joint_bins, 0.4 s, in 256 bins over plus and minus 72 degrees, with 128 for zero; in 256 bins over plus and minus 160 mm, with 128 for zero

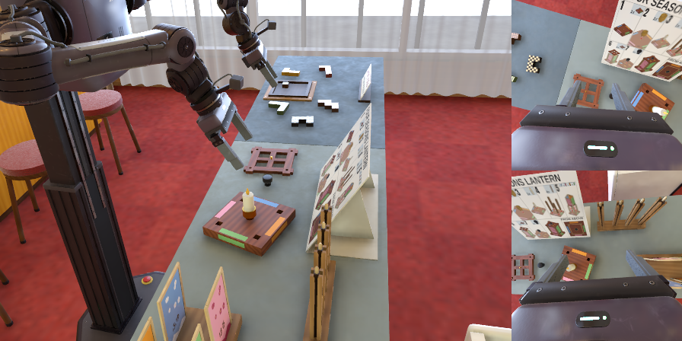R joints 96 54 -100 118 -65 -22 -35, 521 -167 1165, 48 10 -87, 11 -99 -6, 110. L joints 87 78 -95 125 -67 -31 -35, 474 322 1135, 49 12 -87, 24 -97 0, 58. Torso joints 929. Base. Camera 828 -1044 1694, -25 80 -54, 96 27 -6

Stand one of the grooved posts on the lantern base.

135 125 119 126 128 127 129 255 128 128 128 128 128 128 128 133 127 128 128 128
